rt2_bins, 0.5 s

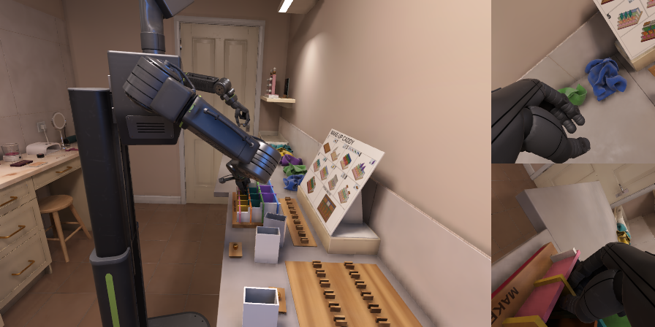R 375 172 52, 32 5 -95, 9 99 8, 0, tips 12 33 104, 19 45 105, 4 45 105, -9 36 47, -18 35 43. L 401 379 325, 0 0 -100, -100 0 0, 13, tips 13 -26 105, 20 -52 105, 5 -52 105, -9 -34 55, -18 -32 50. Base. Camera 146 -783 497, 23 93 -30, 97 -22 4

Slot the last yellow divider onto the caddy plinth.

0 128 128 133 128 128 128 230 127 107 136 130 143 133 129 140 132 128 128 128 128 128 128 128 128 128 128 128 128 212 128 128 128 128 128 128 128 128 128 128 128 128 128 128 128 128 128 128
